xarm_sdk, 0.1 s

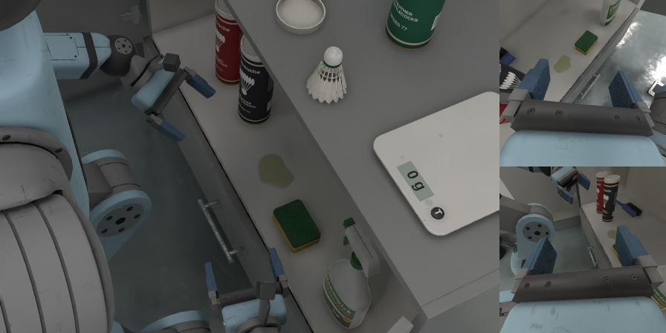R 339 -102 277, 23 97 -7, 97 -22 7, 94. L 399 229 240, 54 -69 -48, -83 -53 -18, 94. Camera 83 -531 1421, 26 44 -86, 89 -44 4
right.set_servo_cartesian([338.9, -101.7, 277.3, 135.8, -84.4, 121.0])
right.set_gripper_position(850)
left.set_servo_cartesian([398.6, 229.1, 240.5, -159.1, -59.2, -75.8])
left.set_gripper_position(850)

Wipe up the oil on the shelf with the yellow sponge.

right.set_servo_cartesian([338.9, -101.8, 277.2, 135.8, -84.4, 121.1])
left.set_servo_cartesian([421.6, 200.4, 233.3, -166.0, -54.1, -75.2])
